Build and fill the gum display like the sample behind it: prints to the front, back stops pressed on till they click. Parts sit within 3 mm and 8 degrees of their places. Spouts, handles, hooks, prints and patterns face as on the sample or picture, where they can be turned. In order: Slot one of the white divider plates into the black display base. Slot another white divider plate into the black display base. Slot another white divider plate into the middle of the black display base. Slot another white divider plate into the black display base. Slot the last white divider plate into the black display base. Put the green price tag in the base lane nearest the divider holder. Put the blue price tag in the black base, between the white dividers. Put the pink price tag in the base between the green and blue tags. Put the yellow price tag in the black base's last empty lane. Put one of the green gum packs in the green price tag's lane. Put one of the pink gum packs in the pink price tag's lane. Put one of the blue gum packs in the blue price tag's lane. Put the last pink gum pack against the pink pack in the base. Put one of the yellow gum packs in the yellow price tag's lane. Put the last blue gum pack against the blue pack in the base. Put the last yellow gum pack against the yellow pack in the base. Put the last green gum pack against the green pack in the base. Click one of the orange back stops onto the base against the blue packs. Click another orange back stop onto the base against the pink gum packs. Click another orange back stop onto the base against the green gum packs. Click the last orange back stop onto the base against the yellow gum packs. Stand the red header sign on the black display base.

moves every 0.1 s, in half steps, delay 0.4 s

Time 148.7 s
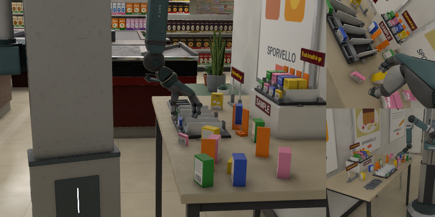C514 R521597616508599487591498542061t515509624i522584625m504585625e490457607

R497504515495488497500t500504500i500496500m500497500 B500500500
R494514530490478493500t500512500i500487500m500488500
R493538536490474493500t500512500m500488500
R493558532490478493500t500511500i500488500m500488500
R497558519495486497500t500510500i500495500m500490500
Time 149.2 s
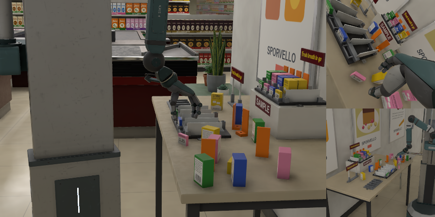C514 R521598618511598485588497547057t515510624i522582625m504583625e490458608

R497544508t500508500i500496500m500495500
R499522502t500503500i500496500m500496500
R499506502501500498500i500499500m500499500
Rt500504499i499497500m500497500
Rt500501500i499500500m499500500
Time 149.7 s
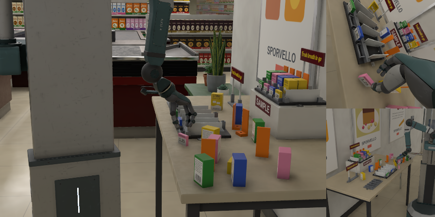C514 R520610623516597481581498558026t515526625i522568625m504567625e494470614

R500500500t500504499i500497499m500499499
Rt499500500i500499500m500501500
Rm501500500
Rm500500501
Rt500499500
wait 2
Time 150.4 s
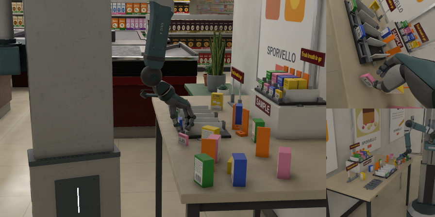C514 R520611623517597482581497558022t515528624i521565625m504566626e495471615

R499508497
R499516494500502500500
R501522496
R501524498
R500524500
R498522499
R500514500
hold
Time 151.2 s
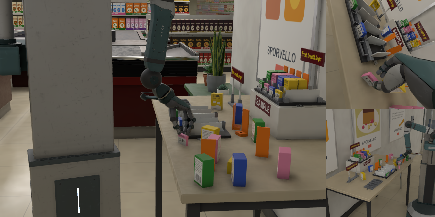C514 R520614623517597482582497557022t515528624i521565625m504566626e496476615

hold
hold
Rt500504500i500495500m500494499
hold
Rt500504500i500495500m500494500
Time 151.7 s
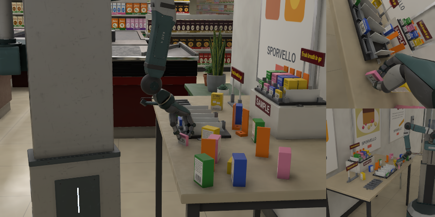C514 R520618623517597482582497557022t515528624i521565625m504565626e497479615

Rt500504500i500495500m500496500
Ri500495500m500496500
Rt500503500i500495500m500495500
Rt500499500i500499500m500499500
Rt501504499i500497499
Rt501506498m500500499
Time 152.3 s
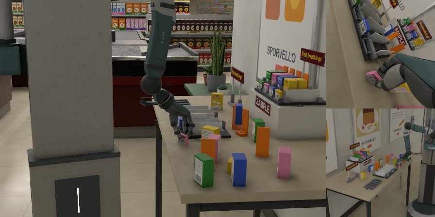C514 R520618623517597482582497557010t515533624i521558626m504558625e497479615

Rt501508498i500496498m500498499
Rt500506499i500496499
hold
R500492500
R498476499
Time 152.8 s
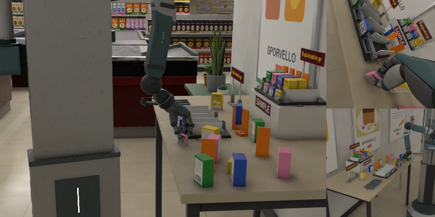C514 R520618623517597482582497557009t515534624i521557625m504557625e497479615

R497456498
R498436496
R496428495500502500500
R496426495
R498436496
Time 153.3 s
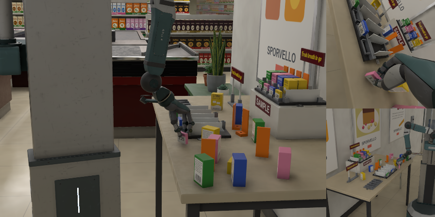C514 R520611622517597482582497557009t515533625i521557626m504557625e496474614

R498454496
R499474497
R500488500
hold
R500500500
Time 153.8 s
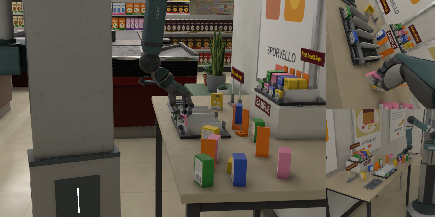C514 R519595621517597482582497557009t515533625i521557626m504557625e488457611

hold
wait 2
B504500497
B512500492
B522500487
B531500483
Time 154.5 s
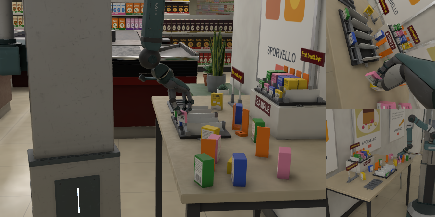C514 R519595621517597481582497557009t515533625i521557626m504557625e487455611

B539499478
R500500500 B546499473
B553499469
B558498466
B564498461
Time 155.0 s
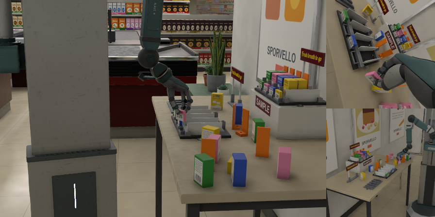C514 R518595628516597481585497552009t515533625i521557626m504557625e485455619

B567498460
R501500498 B570498458
B571497456
B572497456
B572497457
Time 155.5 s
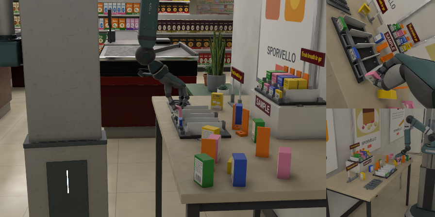C514 R515595645513597479591497541009t515533625i521557626m504557625e482455642

B569497459
B565497461
B561498463
B557498467
B551498470
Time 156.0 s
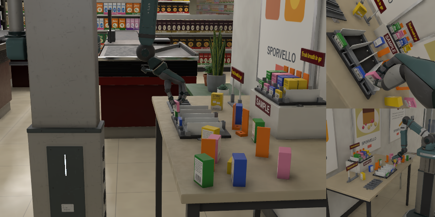C514 R516595668509597477597497524009t515533625i521557626m504557625e482455668

R500500500 B543499474
B535499480
B527499484
R500500500 B518499489
B509499495
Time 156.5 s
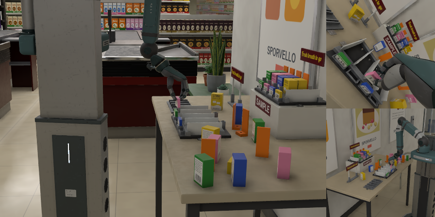C514 R518595683506597476599497513009t515533625i521557626m504557625e485455688

hold
hold
hold
hold
Rt501506498
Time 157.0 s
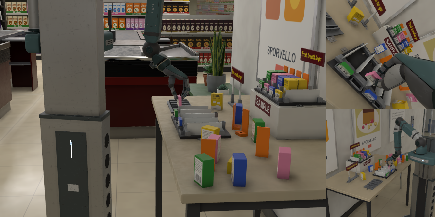C514 R519595688506597476599497510009t515533625i521557626m504557625e486456694

hold
hold
hold
R500502500 B500500500
R500516500
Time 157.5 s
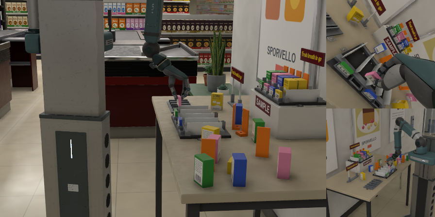C514 R519595687506597476599497510008t515533624i521557626m504557625e486456694

R500532500501500503500
R497548501502502504500
R497556501502502504500
R499550502
R499536502502500501500
R499520502
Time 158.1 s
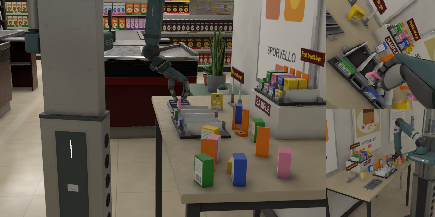C514 R519599687504597476600498510008t515533624i521557626m504557625e490461693

hold
R500500500500500500500
R500498500
hold
hold
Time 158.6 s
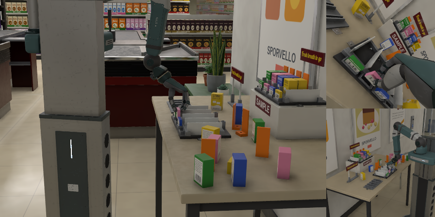C514 R519609687502597477600499508008t515533624i521557626m504557625e494469692

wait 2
R498502499
R497506501498498499500
R497514501
R500520500
R500524500
R500522500
R499514502
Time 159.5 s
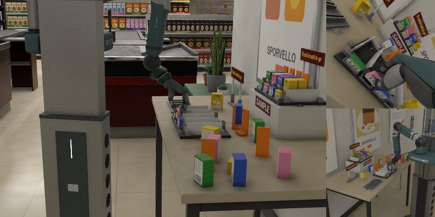C514 R518610687503597477600499509008t515533624i521557626m504557625e494471692

R500504500499500497500
hold
R500500500500500500500
hold
R500500500
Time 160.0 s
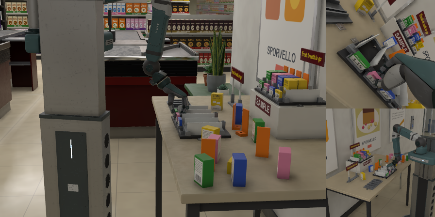C514 R518615687504597476600498509008t515533624i521557626m504557625e496475692

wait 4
Rt500503499i500498499m500499499
Rt501500500i500499500m500499500
Rt500498500i500502500m500502500
Rt500496500i500504500m500505500
Rt500493500i500510500m500509500
Rt500495500i500508500m500507500
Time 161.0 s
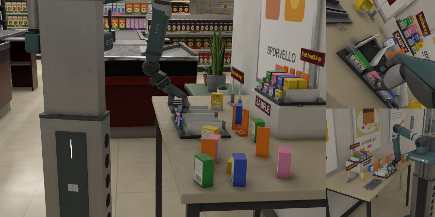C514 R518615687504597476600498509010t515533624i521557626m504557625e496475692

Rt500499500m500504500
Ri500501500
R500492500
R500478500
R500460500
